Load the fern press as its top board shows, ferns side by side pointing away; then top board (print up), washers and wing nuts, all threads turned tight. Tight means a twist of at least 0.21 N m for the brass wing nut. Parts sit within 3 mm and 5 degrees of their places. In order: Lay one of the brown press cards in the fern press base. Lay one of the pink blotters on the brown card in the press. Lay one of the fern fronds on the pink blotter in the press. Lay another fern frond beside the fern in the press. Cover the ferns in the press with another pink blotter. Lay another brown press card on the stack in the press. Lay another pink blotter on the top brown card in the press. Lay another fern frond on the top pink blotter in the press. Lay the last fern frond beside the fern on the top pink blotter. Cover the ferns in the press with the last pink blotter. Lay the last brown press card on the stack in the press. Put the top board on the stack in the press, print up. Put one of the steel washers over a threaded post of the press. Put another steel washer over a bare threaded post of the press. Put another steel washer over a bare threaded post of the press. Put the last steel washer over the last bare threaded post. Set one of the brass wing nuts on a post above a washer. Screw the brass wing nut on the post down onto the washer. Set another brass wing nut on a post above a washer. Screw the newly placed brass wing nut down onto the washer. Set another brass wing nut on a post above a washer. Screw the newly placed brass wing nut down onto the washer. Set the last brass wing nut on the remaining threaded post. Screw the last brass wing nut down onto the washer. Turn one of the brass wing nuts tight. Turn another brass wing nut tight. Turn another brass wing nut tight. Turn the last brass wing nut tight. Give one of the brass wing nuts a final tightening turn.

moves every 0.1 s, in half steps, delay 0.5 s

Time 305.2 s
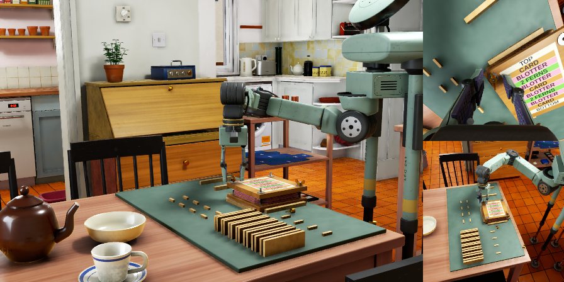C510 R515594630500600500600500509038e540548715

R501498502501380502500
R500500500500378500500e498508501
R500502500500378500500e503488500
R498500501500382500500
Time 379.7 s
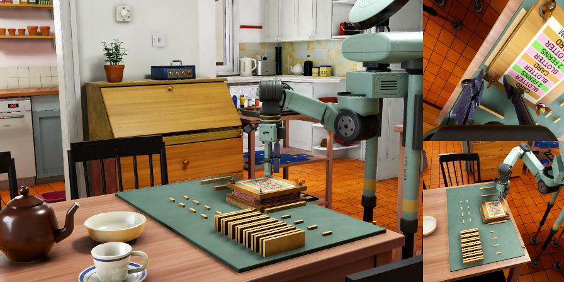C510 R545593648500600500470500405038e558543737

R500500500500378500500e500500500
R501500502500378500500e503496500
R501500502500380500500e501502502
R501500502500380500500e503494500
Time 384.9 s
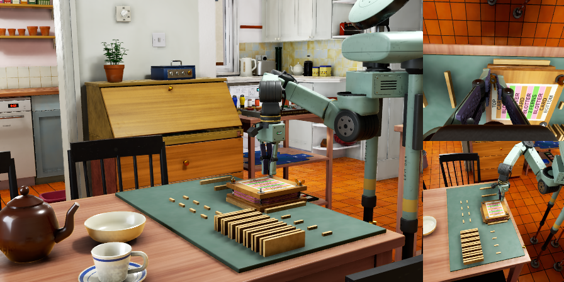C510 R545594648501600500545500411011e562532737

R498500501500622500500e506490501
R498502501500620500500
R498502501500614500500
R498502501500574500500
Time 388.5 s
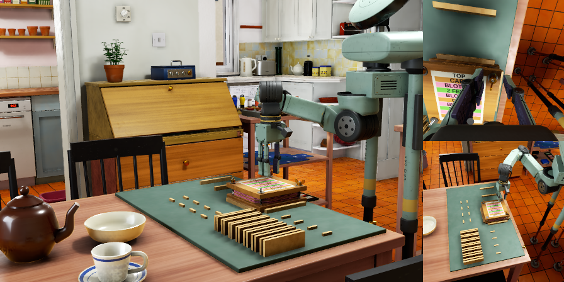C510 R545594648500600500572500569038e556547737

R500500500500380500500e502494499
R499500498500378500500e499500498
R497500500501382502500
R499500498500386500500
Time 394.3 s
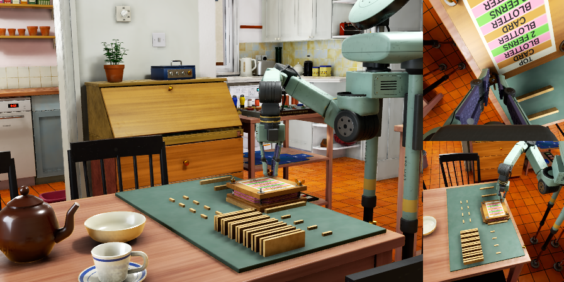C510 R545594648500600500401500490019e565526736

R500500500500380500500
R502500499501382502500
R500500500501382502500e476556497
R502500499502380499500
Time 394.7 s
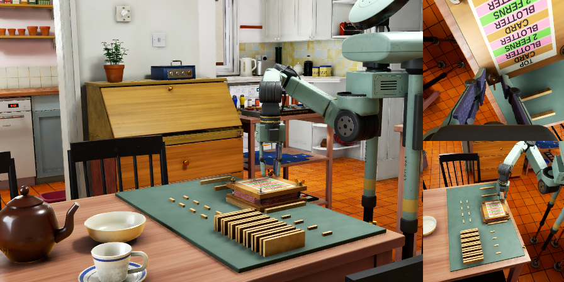C510 R545594648500600500403500477033e564528736

R500502500502380499500e483538493
R500502500501380502500e496510498
R503500500500380500500e500502500
R503500500500380500500e503494500
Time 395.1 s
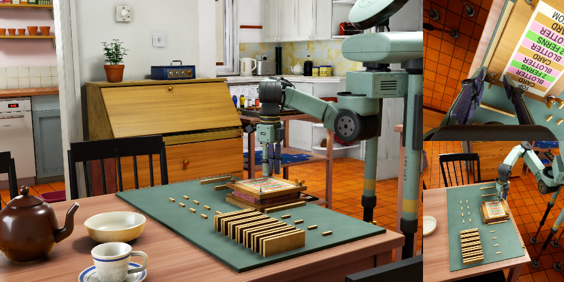C510 R545594648500600499442500419038e560539737

R500500500500382500500e500500500
R498500501500380500500e503494500
R500500500500378500500
R501500502500380500500e501502502
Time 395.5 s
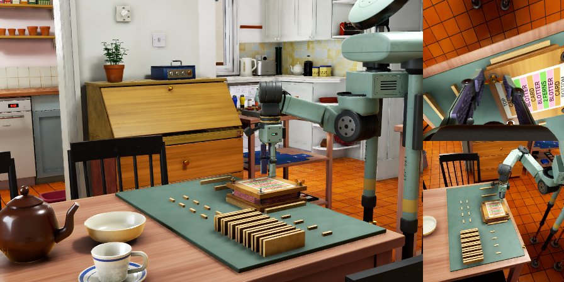C510 R545594648500600500532500405038e556547737

R500500500500380500500e498506501
R500500500501378502500e503488500
R500500500501382502500e499500498
R500500503500382500500e506490501
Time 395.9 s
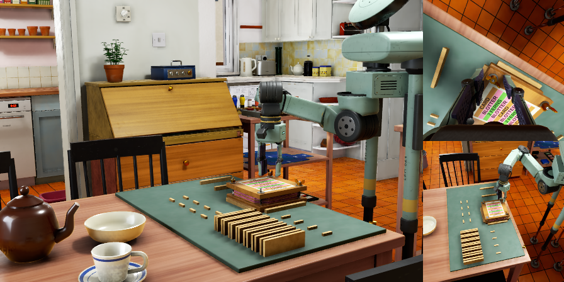C510 R545594648500600500592500462038e557547737

R498500501502378499500e498504501
R498500501500380500500e503490498
R500500500500380500500
R500500500500380500500e500500500
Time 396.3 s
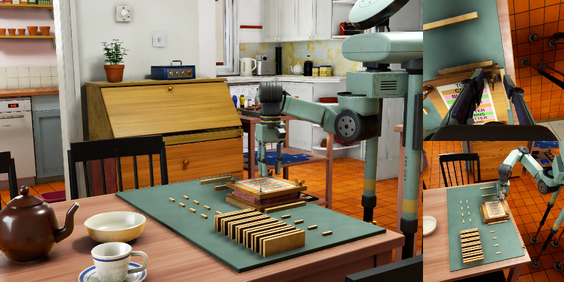C510 R545594648500600500590500544038e556547737

R499500498500378500500e496506498
R499500498501378502500e502488499
R500500500501376502500e499502498
R500500500500378500500
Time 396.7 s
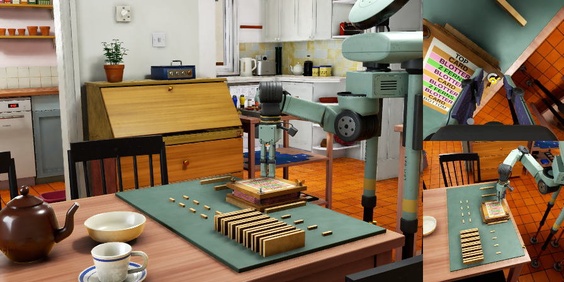C510 R545594648500600500527500596038e557547737

R500500500500388500500
R499500498500428500500
hold
R500500500
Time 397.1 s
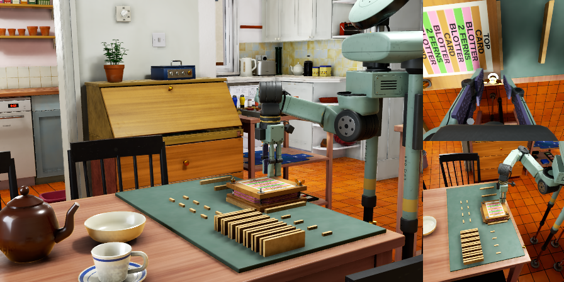C510 R545594648500600500447500585038e556547737

hold
R500500500500500500483
hold
hold
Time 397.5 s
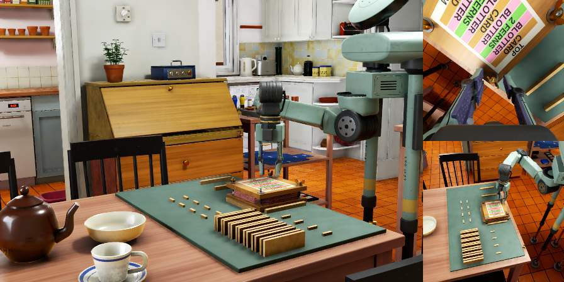C510 R545594648500600499404500527038e555553736

hold
hold
hold
R500500500500508500479
R500500500500546500500
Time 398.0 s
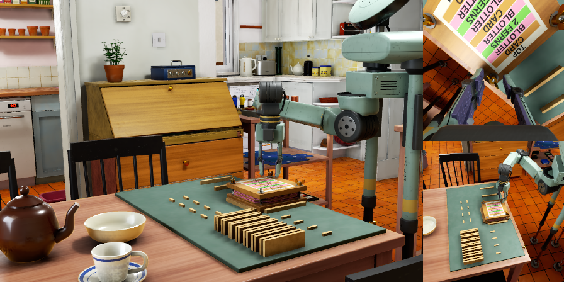C510 R545594648500600500403500525037e554553736

R501500502500590500500e515456504
R500500503500616500500
R500500503500622500500
R500500500500620500500
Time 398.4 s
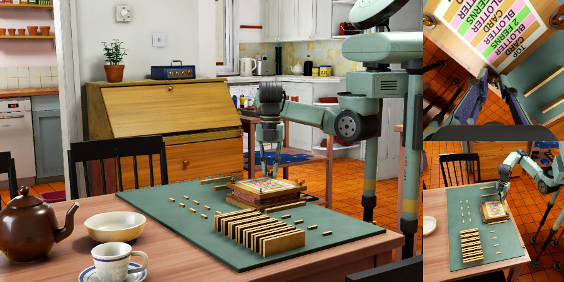C510 R545594648500600500403500525021e554553736

R501500502500622500500
R501500502500622500500e526442502
R500500500500620500500e522450499
R500500500500620500500e511476502
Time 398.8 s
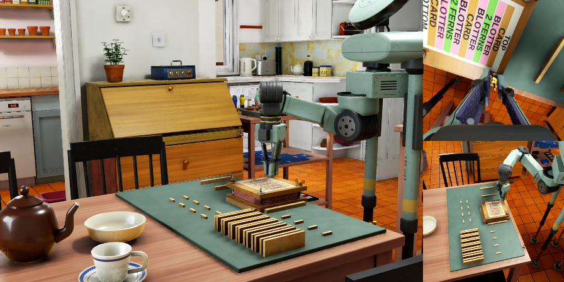C510 R545594648500600500428500570012e557546737

R500500500498622501500e501502502
R500500500498622501500e501500502
R500500500498620501500e501502502
R500500500498622501500e506492501
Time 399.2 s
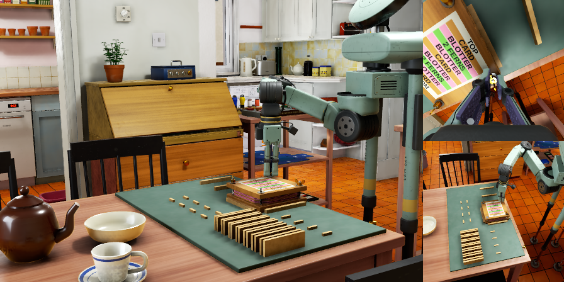C510 R545594648500600500504500600011e561536737

R500500500498620501500e501504502
R500500500500620500500e503496500
R500500500500620500500e498506501
R500500500500620500500e503494500
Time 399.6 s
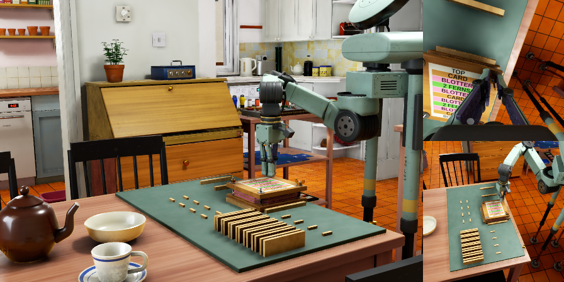C510 R545594648500600500577500563011e562533737

R500500500500620500500e500500500
R500500500501618502500e498502501
R500500500501622502500e499500498
R500500500500622500500e498504501
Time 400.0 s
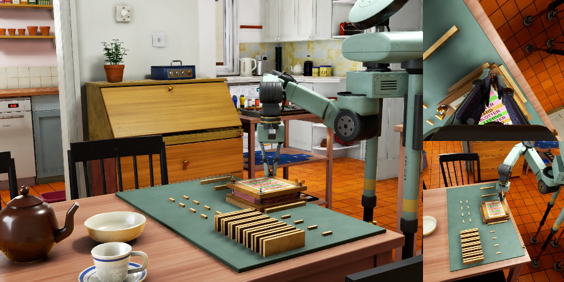C510 R545594648501600500599499483011e562532737

R498500501500622500500e503496500
R498500501500620500500e500500500
R498500501500620500500e503492498
R498500501500620500500e498506501
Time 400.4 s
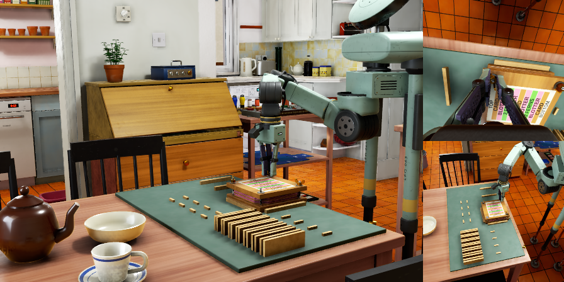C510 R545594648501600500553500416011e562532737

R500500500500620500500e504490499
R500500500500620500500
R500500500500614500500
R500500500500574500500
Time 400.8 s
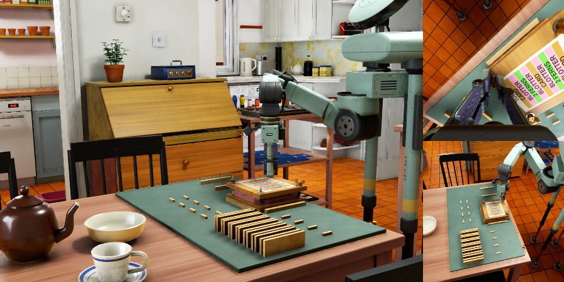C510 R545594648500600500472500404011e562532737

R500500500500532500500
hold
hold
R500500500500500500512
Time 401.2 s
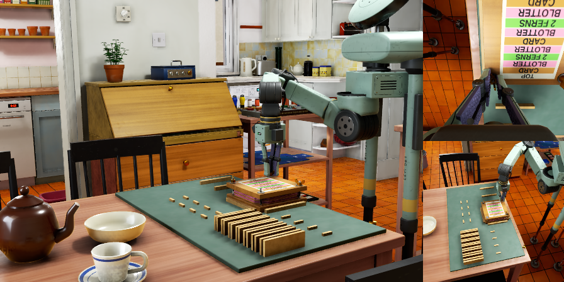C510 R545594648500600500410500457011e564529737

hold
hold
hold
R500500500500492500515
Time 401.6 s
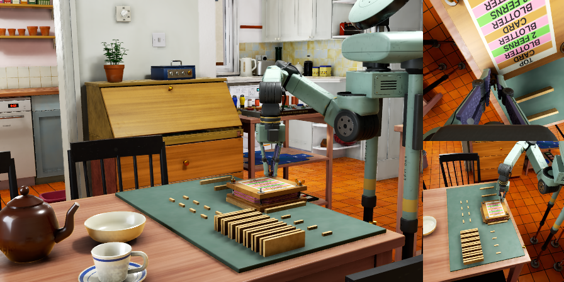C510 R545594648500600500401500489011e566524736

R500500500500452500500e486530505
R500500500500410500500
R500500500500386500500
R500500500500380500500e473560504
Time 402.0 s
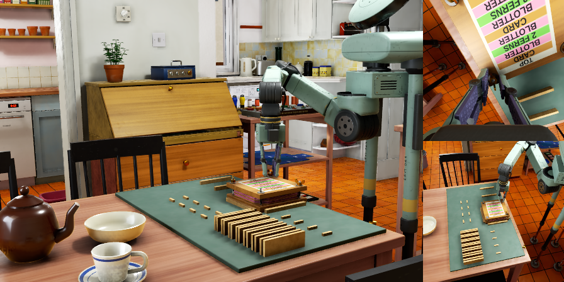C510 R545594648500600500401500489023e566524736

R502500499501378502500
R500500500501382502500
R500500500501380502500e478554496
R500500500502380499500
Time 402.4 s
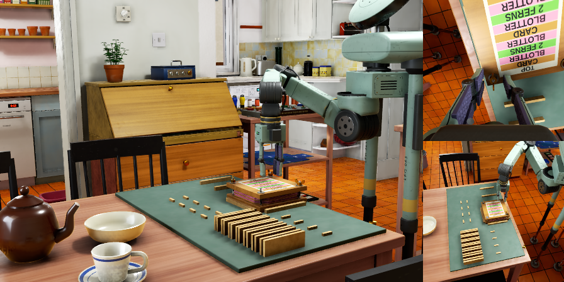C510 R545594648500600500409500459038e564529737

R500500500502380499500e489522495
R502500499500382500500e497508500
R503500500501378502500e498506501
R501500502500378500500e499504498
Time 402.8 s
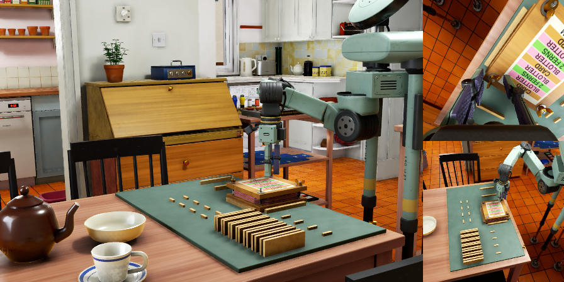C510 R545594648500600499469499405038e559540737

R501500502502380499500e500496500
R500500500500380500500e503494500
R500500500500380500500e501498502
R498500501500380500500e501500502
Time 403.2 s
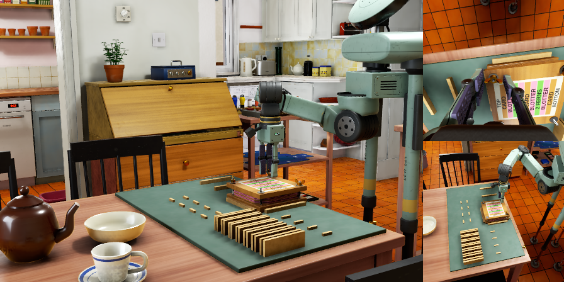C510 R545594648500600500550500413038e557546737

R500500500500378500500e500500500
R500500500500380500500e502498503
R501500502500380500500e498510501
R498500501501380502500e500500500
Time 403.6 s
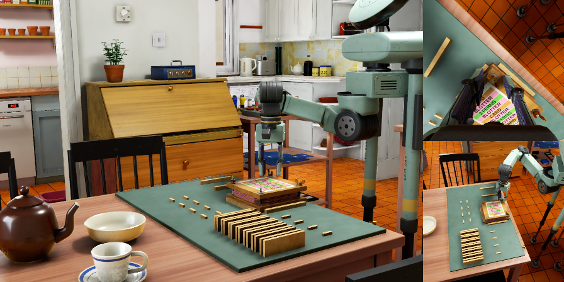C510 R546594648500600500598500481038e556547737

R498500501501380502500e499502498
R498500501500380500500e503490498
R500500500502380499500e497504500
R500500500500380500500e502494499
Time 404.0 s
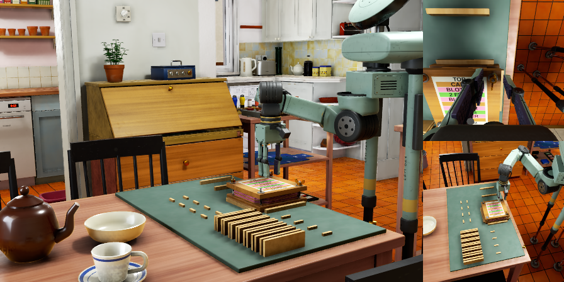C510 R545594648500600500579500561038e557547737

R499500498500380500500e496508498
R500498500500380500500
R500500500500378500500
R500500500500388500500
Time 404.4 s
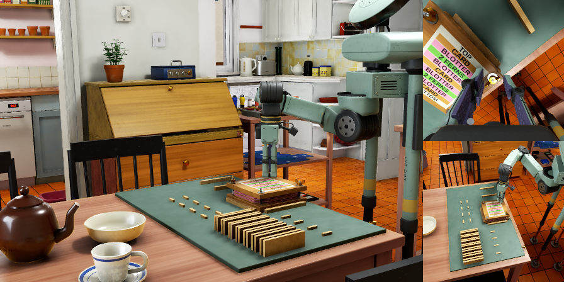C510 R545594648500600500508500600038e557547737

R499500498501426502500
R499500498501472502500
hold
hold
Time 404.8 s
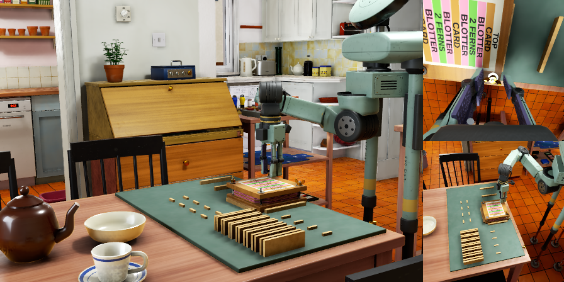C510 R545594648500600500430500572038e556549737

R500500500500500500483
hold
hold
hold
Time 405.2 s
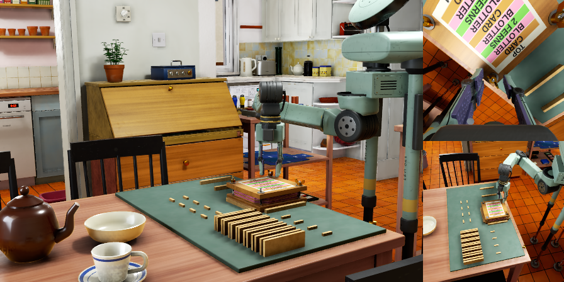C510 R545594648500600500403500526038e553556735

hold
hold
R500500500500508500479
R500500500500548500500
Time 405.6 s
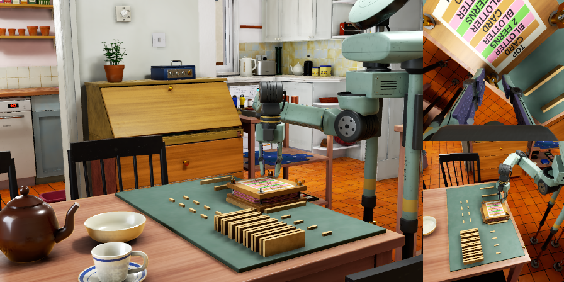C510 R545594648500600500403500526034e553556735

R498500501500592500500
R498500504500614500500e520450511
R501500502500620500500
R501500502500622500500
R501500502499622498500
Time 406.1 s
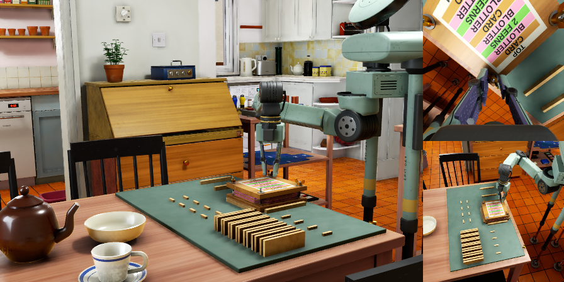C510 R545594648500600500404500527020e553556735

R501500502499620498500
R503500500498622501500
R503500500500618500500
R502500499500620500500e513466498
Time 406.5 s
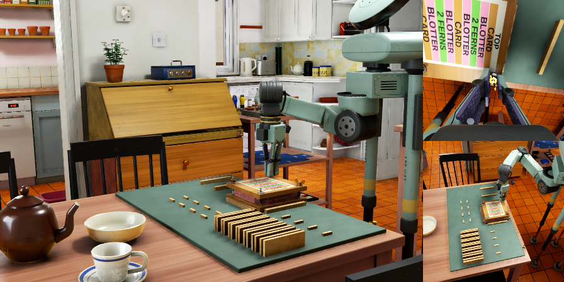C510 R545594648500600500444500583012e556547737

R502500499500620500500e507482500
R502500499500620500500e498502501
R500500500498620501500e500508503
R500500500498618501500e501504502
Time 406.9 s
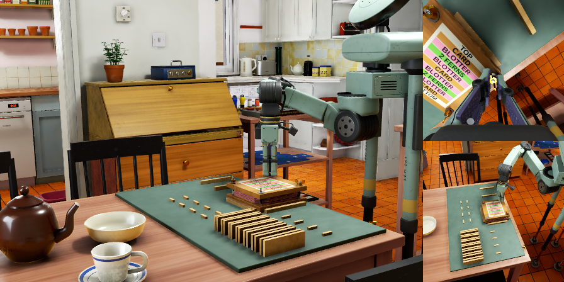C510 R545594648500600500526500597011e560537737

R500500500500620500500e502496499
R499500498500618500500e502494499
R499500498500620500500e497504500
R499500498500618500500e502494499
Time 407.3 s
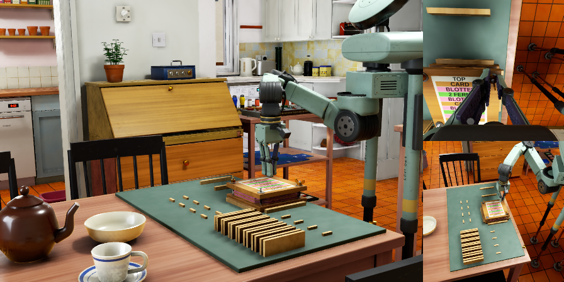C510 R545594648500600500590499544011e562532737

R497500500500620500500e500500500
R497500500501620502500e502494503
R498500501501620502500e497504500
R498500501500620500500e500500500
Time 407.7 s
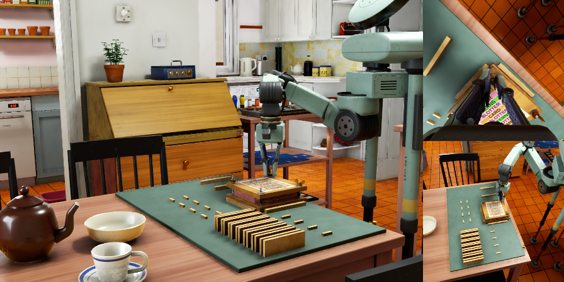C510 R546594648501600500593499463011e562532737

R498500501500618500500e499502498
R498500501500620500500e503492498
R498500501500618500500e502498499
R498500501500622500500e508482497
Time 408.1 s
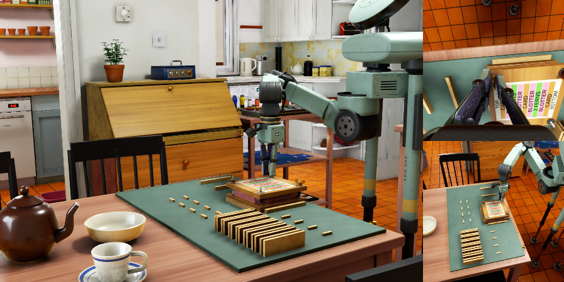C510 R545594648501600500535500406011e562532737

R500500503500622500500e515466494
R500500503500612500500e509480496
R500500503500574500500
R500500503500530500500e497506500
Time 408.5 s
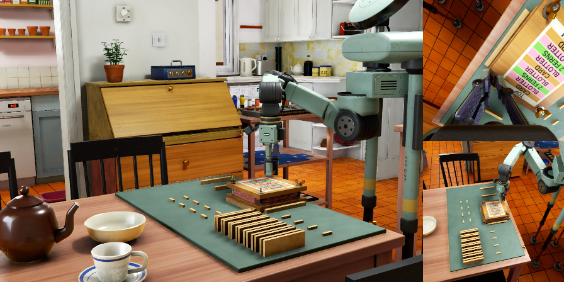C510 R545594648500600499454500411011e562532737

hold
hold
R500500503500500500512
hold
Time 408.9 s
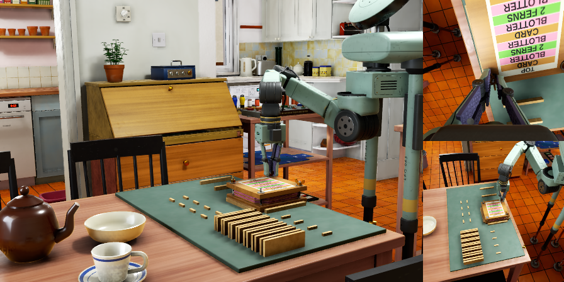C510 R545594648500600500403500474011e564528737

hold
R500500500
R502500499500490500516
R500500497502452499500
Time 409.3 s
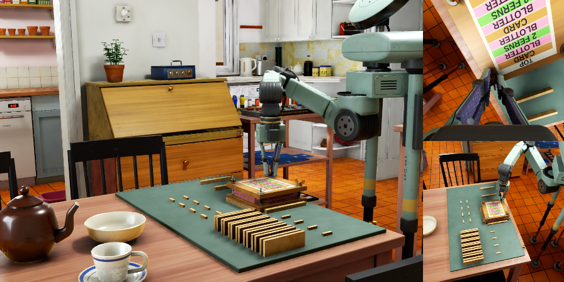C510 R545594648500600500401500488011e564529737

R499500498502410499500
R499500498500386500500e475558503
R500500500500380500500
R503502500500380500500
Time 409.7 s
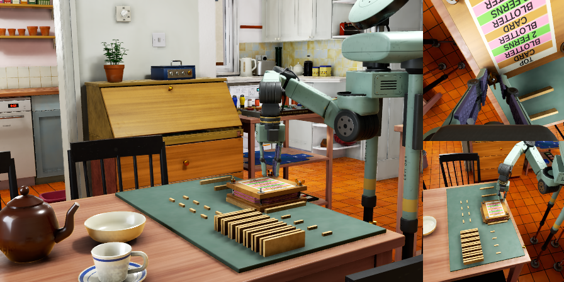C510 R545594648500600500401500488023e564529737

R502500499500376500500
R502500499500378500500
R500500500501378502500e492520499
R500502500501380502500
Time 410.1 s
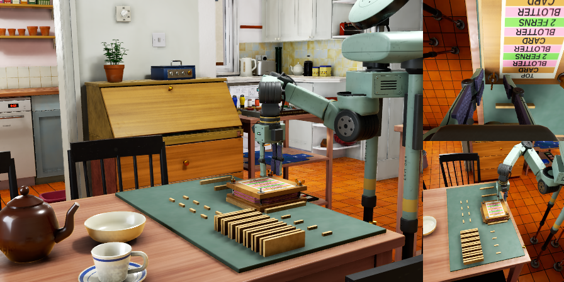C510 R545594648500600500420500439038e561536737

R501500502500376500500e503496500
R500500500500378500500
R501500502500378500500e506488501
R502500499500380500500e499500498
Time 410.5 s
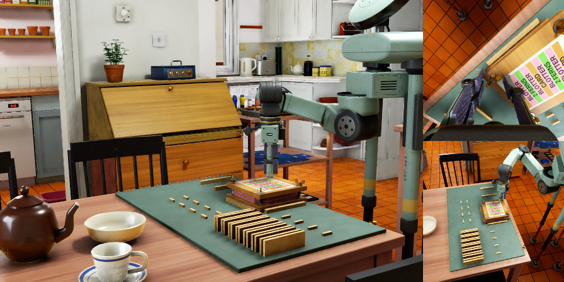C510 R545594648500600500493500400038e557546737

R500500500500380500500e504490502
R500500500500378500500e498504497
R500500503503388500500e504486502
R500500500500428500500e506484501
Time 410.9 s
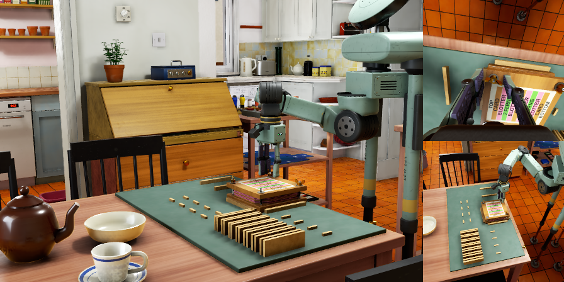C510 R545594648500600500571500430038e556548737

R501500502500470500500
R500500500
hold
hold
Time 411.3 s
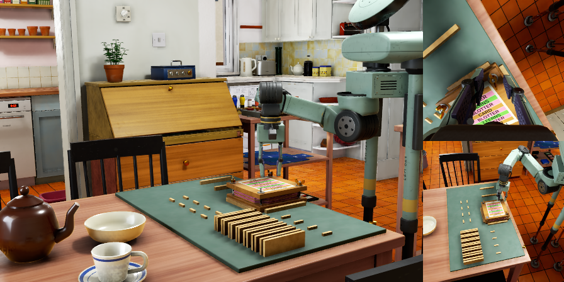C510 R545595648500600500600500507038e557547737

hold
R500500500500502500483
hold
hold
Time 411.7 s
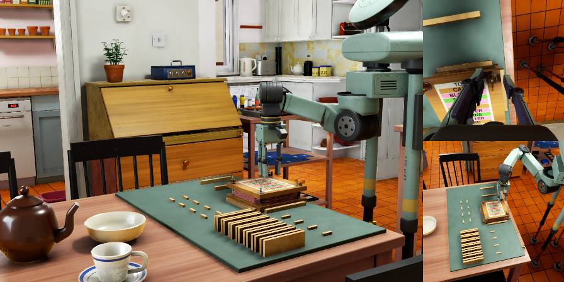C510 R545595648500600500592500539038e557545737

hold
hold
hold
R500500500500522500479
R500500500500564500500
